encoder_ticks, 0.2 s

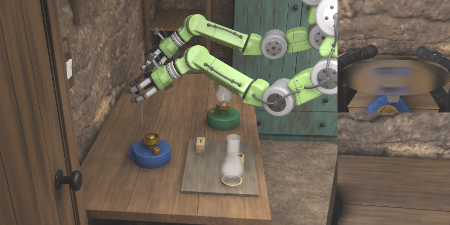R joints 8 -16 78 46 31 -68 94, 694 -239 276, 78 7 -63, 9 -100 0, 126, tips 19 -90 136, 18 90 136, -18 90 136, -18 -90 136. L joints -25 0 41 71 135 67 -79, 694 14 265, 87 1 -49, 1 -100 0, 48, tips 18 35 146, 18 -28 145, -18 -35 146, -18 37 146. Torso joints 815. Base. Camera 381 1345 825, 13 -89 -43, -99 -13 -3
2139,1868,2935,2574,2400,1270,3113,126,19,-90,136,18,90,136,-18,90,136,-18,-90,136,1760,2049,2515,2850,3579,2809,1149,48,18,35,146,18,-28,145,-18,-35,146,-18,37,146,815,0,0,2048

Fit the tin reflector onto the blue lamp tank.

2140,1866,2937,2575,2401,1269,3113,126,19,-90,136,18,90,136,-18,90,136,-18,-90,136,1796,2139,2431,2750,3615,2697,1203,33,18,32,146,18,-23,145,-18,-24,145,-18,24,145,815,0,0,2048
